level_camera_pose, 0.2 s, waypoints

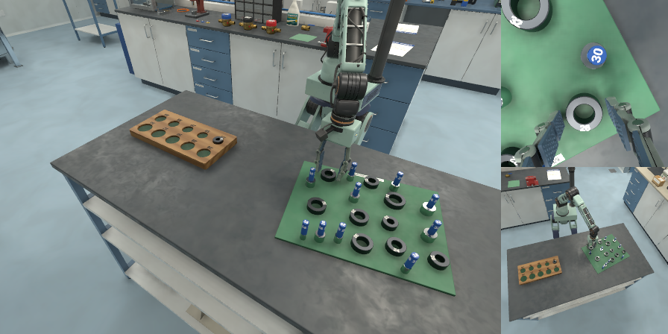R 250 577 654, -1 100 -1, -80 0 60, 60. Base. Camera 617, 0 65 76, 100 1 0
R562644413499600499420500560060 B500500500

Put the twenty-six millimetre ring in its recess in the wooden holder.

R562644413499600499420500560037
